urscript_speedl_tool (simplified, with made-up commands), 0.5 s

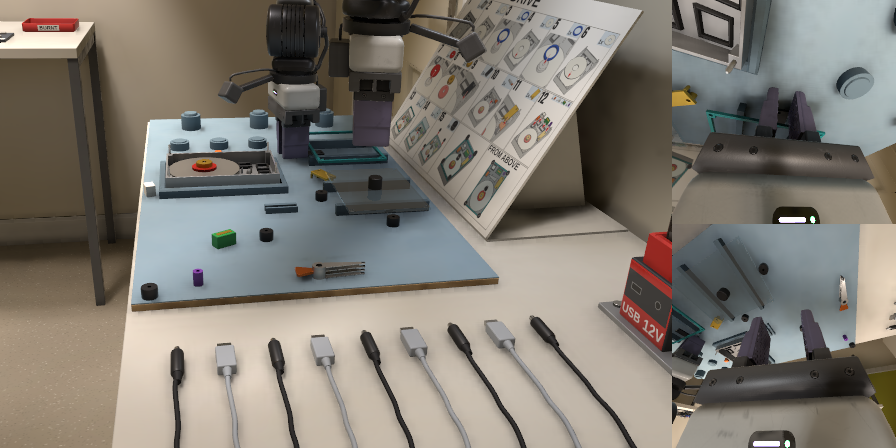R 45 211 750, 0 100 0, -2 0 -100, 41. L -55 324 1029, 0 100 0, -35 0 94, 17. Base. Camera 347, 1 40 92, 100 -3 0

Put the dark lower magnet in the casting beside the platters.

right: speedl(in_tool([0.000, 0.000, 0.000, 0.00, 0.00, 0.00]), a=5)
right: rq_move(145)
left: speedl(in_tool([0.051, 0.010, 0.000, 0.00, 0.00, 0.13]), a=5)
left: rq_move(255)
set_base([0.000, 0.000, 0.000])
